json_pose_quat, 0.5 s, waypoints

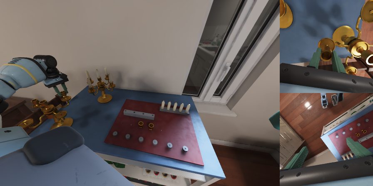R 335 -146 480, 0 0 -100, 0 100 0, 110. L 344 745 213, -3 -1 -100, -100 -1 3, 30. Base. Head 30 36. Camera 166 44 586, 70 40 -59, 50 -87 0
{"right": {"position": [0.335, -0.146, 0.480], "rotation": [0.002, 0.001, 1.000, 0.001], "gripper": 0.110}, "left": {"position": [0.344, 0.745, 0.213], "rotation": [0.014, 0.709, -0.705, -0.010], "gripper": 0.030}, "base": [0.000, 0.000, 0.000], "head": [0.525, 0.635]}

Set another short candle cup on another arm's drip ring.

{"right": {"position": [0.334, -0.147, 0.481], "rotation": [0.000, 0.001, 1.000, 0.000]}, "left": {"position": [0.344, 0.743, 0.209], "rotation": [0.013, 0.706, -0.708, -0.012], "gripper": 0.020}}
